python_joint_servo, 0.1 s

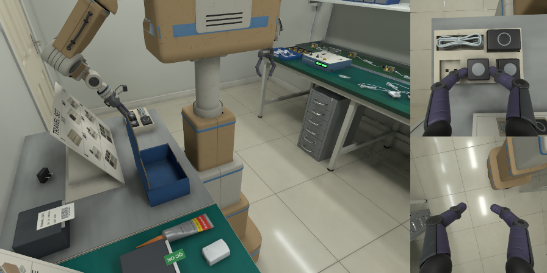R joints 28 24 39 46 -41 -104 -78, 295 -523 959, -33 12 -94, 25 97 4, 46, tips 0 -31 146, 0 31 146. L joints 8 45 -31 79 -64 -10 86, 253 295 900, 0 -49 -87, -100 0 1, 37, tips 0 26 146, 0 -27 146. Torso joints 749. Base. Camera -838 402 1480, 75 -35 -56, -43 -90 -1
right.servo_j([0.489, 0.414, 0.677, 0.799, -0.715, -1.813, -1.368])
right.gripper.move(0.046)
right.move_thumb(0.000, -0.031, 0.146)
right.move_index(0.000, 0.031, 0.146)
left.servo_j([0.140, 0.787, -0.539, 1.373, -1.119, -0.181, 1.495])
left.gripper.move(0.037)
left.move_thumb(0.000, 0.026, 0.146)
left.move_index(0.000, -0.027, 0.146)
torso.move(0.749)
base.move(0.000, 0.000, 0.000)

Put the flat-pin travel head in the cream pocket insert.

right.gripper.move(0.045)
left.servo_j([0.141, 0.786, -0.540, 1.372, -1.120, -0.182, 1.496])
left.gripper.move(0.023)
left.move_thumb(0.000, 0.027, 0.146)
left.move_index(0.000, -0.028, 0.146)
